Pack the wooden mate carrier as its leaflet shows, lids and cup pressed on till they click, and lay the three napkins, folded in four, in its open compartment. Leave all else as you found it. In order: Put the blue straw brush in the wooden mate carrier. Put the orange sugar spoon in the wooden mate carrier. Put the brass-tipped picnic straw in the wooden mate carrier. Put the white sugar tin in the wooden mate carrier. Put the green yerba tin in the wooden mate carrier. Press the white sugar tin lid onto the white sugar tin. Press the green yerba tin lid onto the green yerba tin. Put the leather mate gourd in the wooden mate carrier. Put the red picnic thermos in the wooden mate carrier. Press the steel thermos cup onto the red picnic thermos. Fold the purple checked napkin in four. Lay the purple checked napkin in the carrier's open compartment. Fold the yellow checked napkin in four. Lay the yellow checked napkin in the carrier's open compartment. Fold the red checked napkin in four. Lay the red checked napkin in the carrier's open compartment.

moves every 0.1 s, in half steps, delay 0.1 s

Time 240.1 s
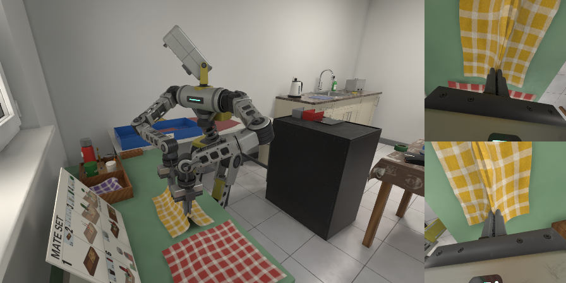C520 R453637454497600498413496451002e407575510 L475636413496600498588504548002e544556424

R492454499499500506500 L494454499499498504500
R490454498499500506500 L490454498497500504500
R482456497497500508500 L482456497495500507500
R470458495494500511500 L472458495494500511500
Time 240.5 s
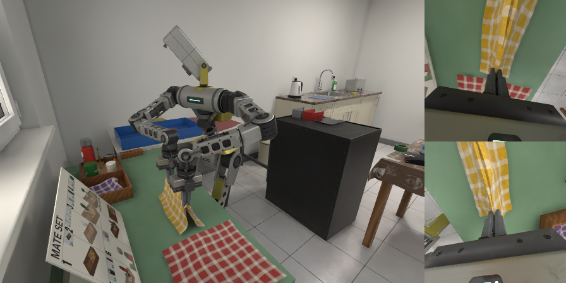C520 R451626454493600496413492451002e405570508 L474626413493600496587508548002e546552424

R459462493491498517500 L461462493491498517500
R447468491488498520500 L451468492488498520500
R441476490488498520500 L445474491486498522500
R439482488488498520500 L441482490488498520500
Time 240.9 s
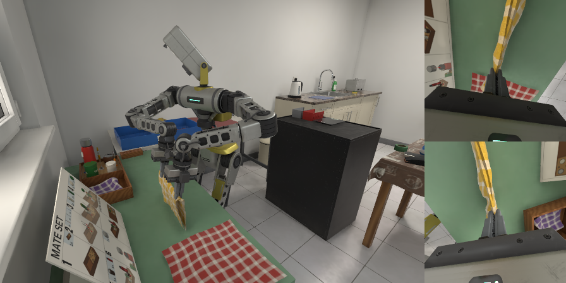C520 R441618452480597488415477452002e400564510 L465618411480597489585523548002e545551424

R439490488491498519500 L443490488489498518500
R442496486491498517500 L445496489489498516500
R444502486491498515500 L447502487491498515500e472506497
R445504487491498515500 L447504487491498515500e470504497
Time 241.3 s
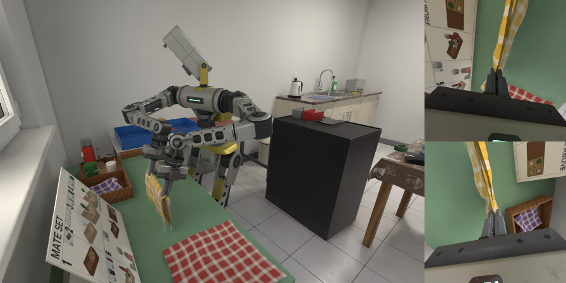C520 R428617449468593481420463453002e396561512 L452616409468593481580537547002e540553423

R445506487491498515500 L447506487491498515500
R449506487492500513500 L451506488492498513500
R459504489494500509500 L461504489494500511500
R473504491497498508500 L475504494495500507500
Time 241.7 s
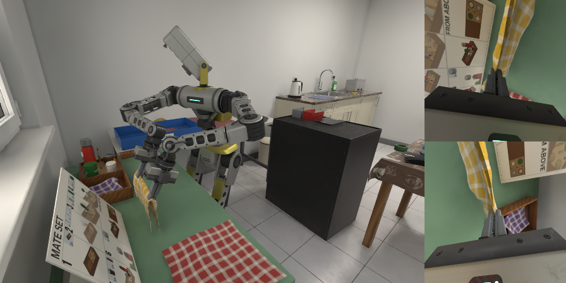C520 R417618447459588475425452454002e393560515 L441618406460588475575547546002e534555423

R487502496 L489502496
L496500499
hold
hold
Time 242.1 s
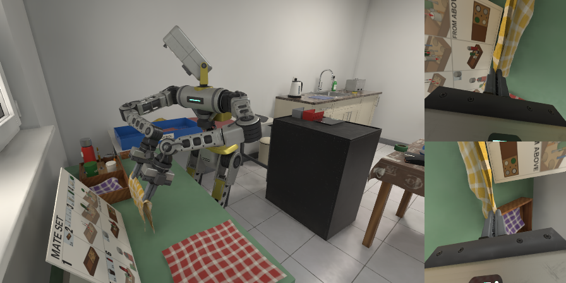C520 R414618446457587474426450454002e392560515 L439618406458587474574550545002e533555423

hold
hold
hold
hold
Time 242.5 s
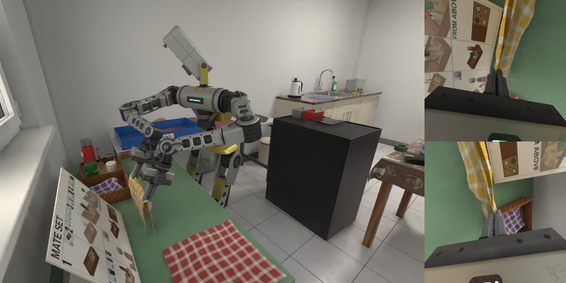C520 R414618446457587474426450454002e392560515 L439618406458587474574550545002e532555423

hold
hold
hold
hold
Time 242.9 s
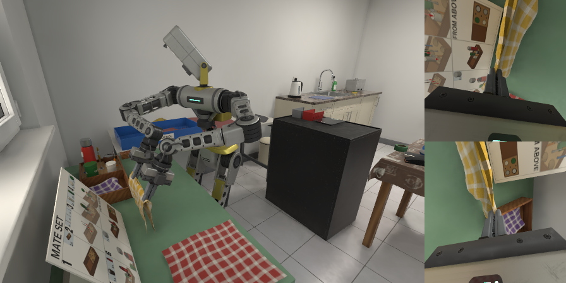C520 R414618446457587474426450454002e392560515 L439618406458587474574550545002e533555423

hold
hold
hold
hold
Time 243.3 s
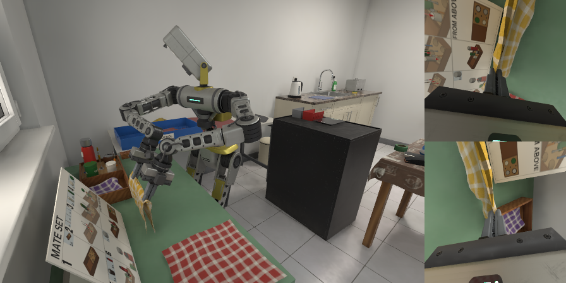C520 R414618446457587474426450454002e392560515 L439618406458587474574550545002e533555423

hold
hold
R507504505 L507504505500500502500
R514508511498500502500 L517510509
R524514514 L524514514497500504500
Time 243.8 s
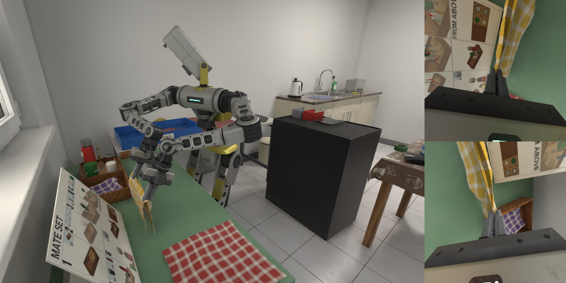C520 R415618446457587474426450454002e392560515 L439618406457587474574550545002e533555423

R528516517498500502500 L526516515
R528516517499500504500 L528516517500500502500
R528518517499502504500 L530516517500500502500
R529518519 L531518520497500504500
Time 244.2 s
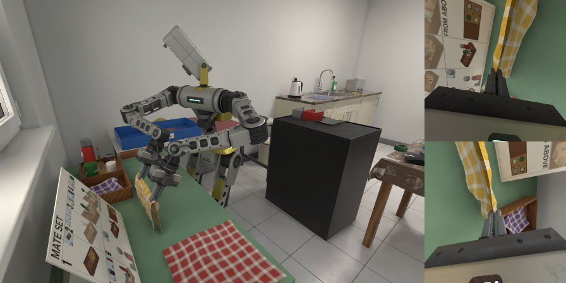C520 R421622450455585473428448455002e395563514 L446622410456585473573552544002e541557424

R531518520498500502500 L529518519
R531518520 L529518519500500502500
R531518520499500504500 L531520520500500502500
R531518520 L533520520497500504500
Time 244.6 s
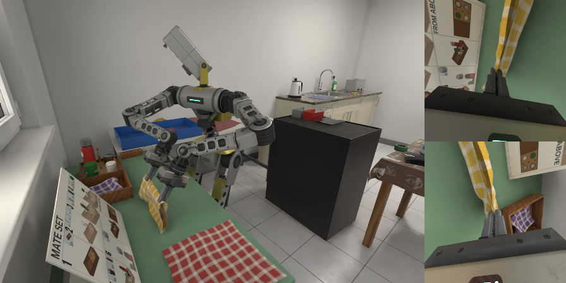C520 R428626454454584472428446456002e398567513 L452626414454584472572554544002e547559425

R531520520498500502500 L533520520
R531520520 L531520518
R531522520500500502500e518502487 L530520517
R529524519e519498485 L529522519500500502500
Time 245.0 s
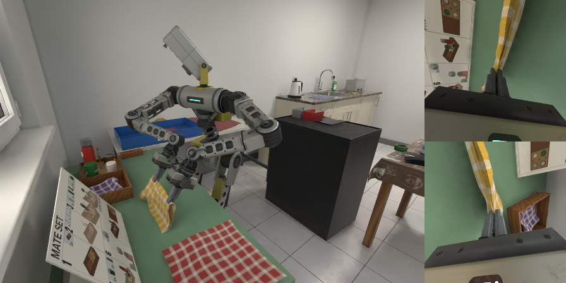C520 R434630458453583471429445457002e400569512 L458630418453583471571555543002e552561427

R530522517e518506489 L530524517
R529524519e518506489 L530526517
R527526519e521498485 L528524517
R526524517e518502489 L526524517
